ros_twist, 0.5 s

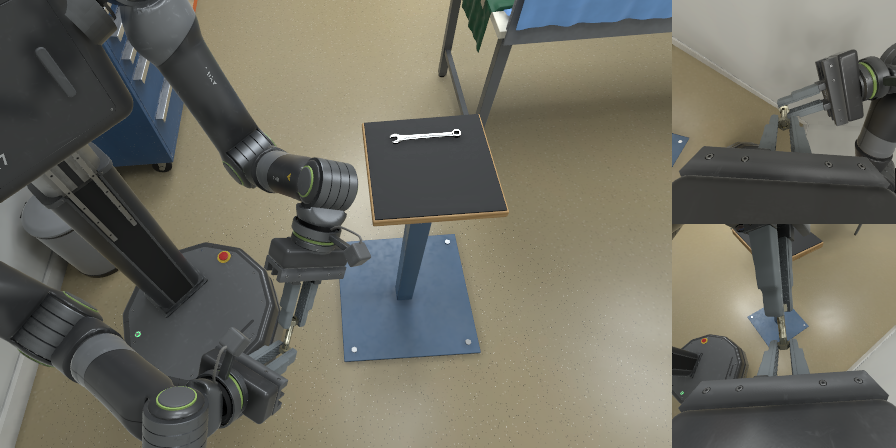R 548 31 158, -7 70 -71, 97 20 11, 16. L 533 76 196, 22 -68 -70, -36 -72 59, 16. Camera 751 -19 824, -38 35 -86, 74 67 -5

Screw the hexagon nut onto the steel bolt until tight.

right_twist: {linear: {x: 0.000, y: 0.000, z: 0.000}, angular: {x: 0.00, y: 0.00, z: 0.00}}
right_gripper: {position: 0.000}
left_twist: {linear: {x: 0.000, y: 0.000, z: 0.000}, angular: {x: 0.46, y: -1.51, z: -1.51}}
left_gripper: {position: 0.000}
